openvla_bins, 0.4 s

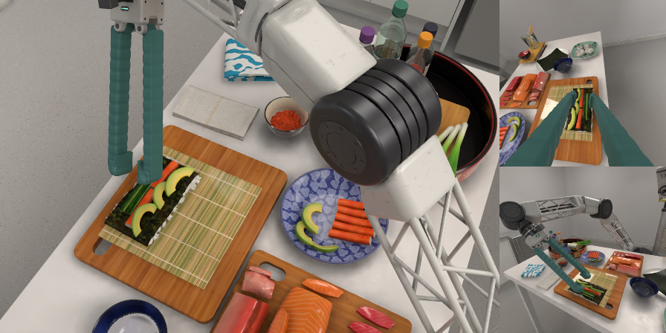R -218 0 946, -8 95 29, -84 -22 50, 46. Camera 904, 0 -54 -84

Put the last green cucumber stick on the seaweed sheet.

136 109 115 123 105 149 94
